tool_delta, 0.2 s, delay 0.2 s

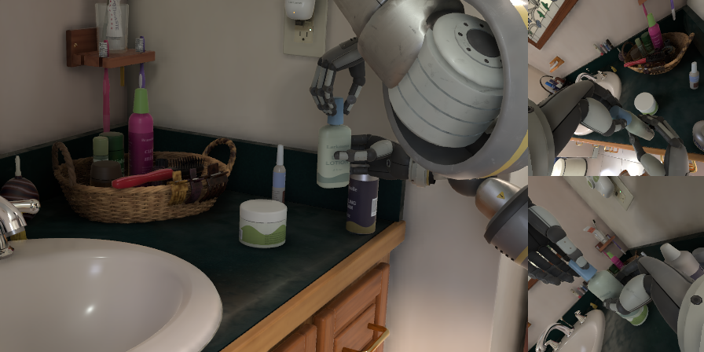R 119 302 1280, -95 2 -31, -31 -6 95, 23, tips 12 19 105, 17 55 106, 3 55 105, -11 55 102, -23 53 92. L 115 234 1275, -3 100 6, 100 3 5, 14, tips 12 -26 104, 17 -54 105, 3 -51 105, -11 -47 102, -23 -49 92. Camera 1318, 1 26 97, 100 -4 0

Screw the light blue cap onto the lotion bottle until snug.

R500500500504500499485t501526491i500485495m501493498r500497499l500499500 L500500502496504588486t503478492i500514495m500506497r500500500l500501500
